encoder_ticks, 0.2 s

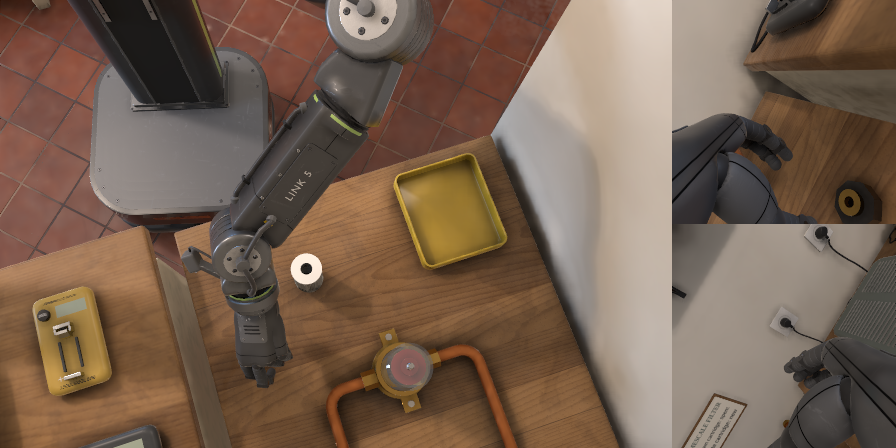R joints 85 39 -63 131 -143 70 -12, 495 11 444, 39 92 -3, 86 -38 -35, 81, tips 13 -10 103, 18 89 104, 3 90 105, -11 90 102, -24 88 86. L joints 96 49 -124 97 41 -46 69, 595 274 65, 7 19 -98, -99 9 -5, 50, tips 13 -8 104, 20 -71 105, 5 -71 105, -8 -34 56, -18 -33 50. Torso joints 713. Base. Camera 656 367 960, -25 1 -97, 4 100 0
3018,2494,1333,3543,422,2845,1911,81,13,-10,103,18,89,104,3,90,105,-11,90,102,-24,88,86,3140,2608,641,3153,2516,1529,2834,50,13,-8,104,20,-71,105,5,-71,105,-8,-34,56,-18,-33,50,713,0,0,2048

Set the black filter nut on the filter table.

3019,2494,1334,3543,424,2846,1911,81,13,-10,103,18,89,104,3,90,105,-11,90,102,-24,88,86,3150,2608,632,3208,2454,1501,2775,51,13,-7,104,20,-71,105,5,-72,105,-8,-33,55,-17,-33,50,712,0,0,2048
